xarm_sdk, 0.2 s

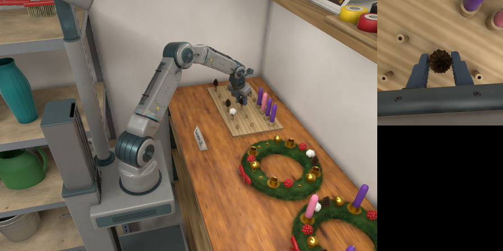R 623 385 66, 29 18 -94, 51 -86 0, 32. Base. Camera 85 -814 909, 16 78 -61, 97 -22 -2
arm.set_servo_cartesian([622.9, 385.2, 66.0, -179.7, -20.0, 30.6])
arm.set_gripper_position(245)
base.move(0.0, 0.0, 0.0)

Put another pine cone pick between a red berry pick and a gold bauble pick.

arm.set_servo_cartesian([622.7, 384.5, 69.8, -179.7, -20.0, 30.6])
arm.set_gripper_position(214)
